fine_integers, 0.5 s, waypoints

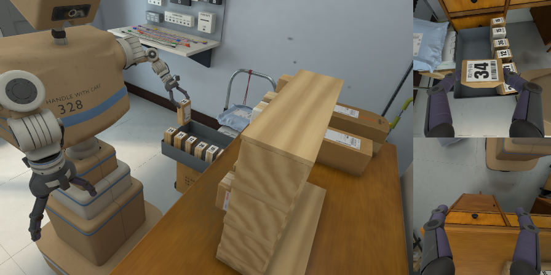R 349 -279 406, 0 0 -100, 0 100 0, 126, tips 0 -74 146, 0 74 147. L 109 568 268, 72 -1 -70, -5 -100 -4, 66, tips 0 42 145, 0 -41 146. Base. Camera 787 -456 915, -36 73 -58, 86 50 8
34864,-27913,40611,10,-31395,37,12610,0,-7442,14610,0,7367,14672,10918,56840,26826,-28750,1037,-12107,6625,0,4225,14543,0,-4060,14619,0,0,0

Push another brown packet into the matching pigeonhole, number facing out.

34878,-27911,40623,11,-31407,6,12610,0,-7436,14613,0,7361,14675,23243,52670,33032,-23707,7235,-15353,5151,0,759,13584,0,767,12920,-1,0,3
